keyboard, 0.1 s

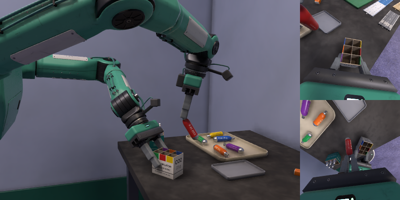R 103 182 830, -22 97 7, -19 3 -98, 8. L 36 309 780, 55 71 -45, -63 0 -78, 49. Camera 344, 0 17 99, 100 0 0

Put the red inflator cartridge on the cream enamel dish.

R> d12 f4 w17 k1 l4 x8 L> x4
